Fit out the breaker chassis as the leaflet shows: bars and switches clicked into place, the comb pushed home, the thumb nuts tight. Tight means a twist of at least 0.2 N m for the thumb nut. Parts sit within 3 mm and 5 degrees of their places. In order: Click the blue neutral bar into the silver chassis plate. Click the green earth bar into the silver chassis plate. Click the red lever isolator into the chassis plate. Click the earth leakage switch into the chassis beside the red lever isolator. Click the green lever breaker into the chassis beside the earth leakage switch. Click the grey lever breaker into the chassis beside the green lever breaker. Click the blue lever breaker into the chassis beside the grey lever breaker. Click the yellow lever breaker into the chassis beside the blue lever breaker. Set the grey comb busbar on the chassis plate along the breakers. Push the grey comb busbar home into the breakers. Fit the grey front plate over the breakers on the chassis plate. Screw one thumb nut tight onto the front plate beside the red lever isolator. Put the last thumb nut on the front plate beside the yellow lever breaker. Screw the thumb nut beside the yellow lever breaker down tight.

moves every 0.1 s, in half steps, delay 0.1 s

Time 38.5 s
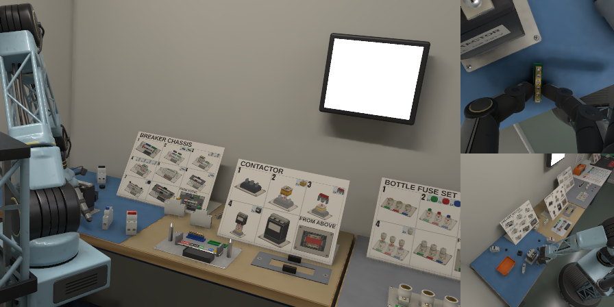C513 R367663634515599507568495427010t500483676i530622659m500516678r470625657e357503559

Rt500534480i500493505m500452466r500493506
Ri500492506m500454468r500492506
Ri500494504m500453468r500492506
Rt500532482i500498502r500492506
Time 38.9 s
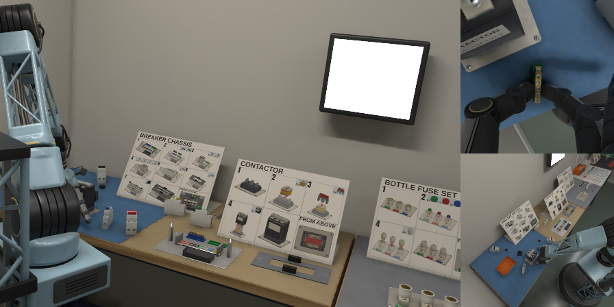C513 R367663634515599507568495427005t500485674i530610669m500513677r470617664e357503559

R500494500r500492505
R502472499i500502499r500492505
R509448498502502501500r500492505
R535430493507508504500r500492505
